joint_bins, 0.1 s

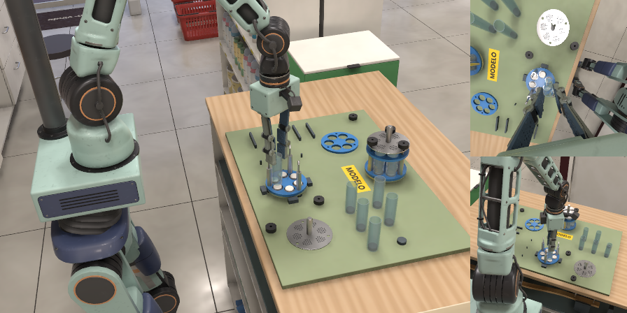R joints -17 18 -24 125 13 38 44, 408 -29 131, 0 1 -100, -87 -49 -1, 24. Torso joints 439. Base. Camera 148 -1032 832, 13 82 -56, 98 -20 -7

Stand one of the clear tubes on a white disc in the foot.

128 129 128 128 129 127 128 26 128 128 128 128
